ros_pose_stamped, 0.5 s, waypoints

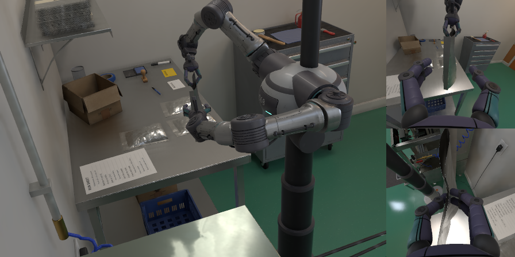R 239 -350 1280, 19 72 -67, 97 -26 0, 0, tips 0 -8 95, 8 4 96, -8 3 96. L 286 -175 1280, -26 -96 -11, -97 26 0, 54, tips 0 33 96, 8 -32 97, -8 -32 97. Camera 605 946 1900, -22 -83 -52, -94 31 -10
right_pose: {position: {x: 0.2394, y: -0.3504, z: 1.2803}, orientation: {x: -0.724, y: -0.558, z: -0.322, w: 0.246}}
right_gripper: {position: 0.0001}
right_thumb: {thumb_x: 0.0000, thumb_y: -0.0075, thumb_z: 0.0951}
right_index: {index_x: 0.0076, index_y: 0.0043, index_z: 0.0960}
right_middle: {middle_x: -0.0076, middle_y: 0.0034, middle_z: 0.0957}
left_pose: {position: {x: 0.2862, y: -0.1752, z: 1.2795}, orientation: {x: 0.452, y: -0.591, z: 0.408, w: 0.529}}
left_gripper: {position: 0.0535}
left_thumb: {thumb_x: 0.0000, thumb_y: 0.0328, thumb_z: 0.0962}
left_index: {index_x: 0.0076, index_y: -0.0321, index_z: 0.0967}
left_middle: {middle_x: -0.0076, middle_y: -0.0321, middle_z: 0.0967}

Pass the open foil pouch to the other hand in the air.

right_pose: {position: {x: 0.2394, y: -0.3506, z: 1.2803}, orientation: {x: -0.725, y: -0.557, z: -0.323, w: 0.246}}
right_gripper: {position: 0.0000}
right_thumb: {thumb_x: 0.0000, thumb_y: -0.0052, thumb_z: 0.0941}
right_index: {index_x: 0.0076, index_y: 0.0030, index_z: 0.0952}
right_middle: {middle_x: -0.0076, middle_y: 0.0028, middle_z: 0.0952}
left_pose: {position: {x: 0.2832, y: -0.1916, z: 1.2800}, orientation: {x: 0.452, y: -0.592, z: 0.408, w: 0.529}}
left_gripper: {position: 0.0459}
left_thumb: {thumb_x: 0.0000, thumb_y: 0.0278, thumb_z: 0.0962}
left_index: {index_x: 0.0076, index_y: -0.0270, index_z: 0.0967}
left_middle: {middle_x: -0.0076, middle_y: -0.0270, middle_z: 0.0967}
